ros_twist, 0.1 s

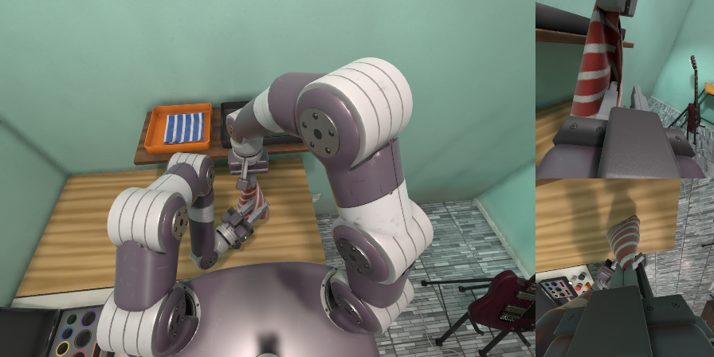R 380 6 1170, 4 2 -100, 0 -100 -2, 5. L 365 -17 1059, 64 -77 3, -77 -64 0, 27. Base. Head -6 56. Camera 13 -7 1727, 55 -6 -83, -10 -99 0

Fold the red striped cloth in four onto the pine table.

right_twist: {linear: {x: 0.000, y: 0.000, z: 0.000}, angular: {x: 0.00, y: 0.00, z: 0.00}}
right_gripper: {position: 0.003}
left_twist: {linear: {x: 0.000, y: 0.000, z: 0.000}, angular: {x: 0.00, y: 0.00, z: 0.00}}
left_gripper: {position: 0.027}
cmd_vel: {linear: {x: 0.000, y: 0.000}, angular: {z: 0.00}}
head: {pan: 0.00, tilt: 0.00}
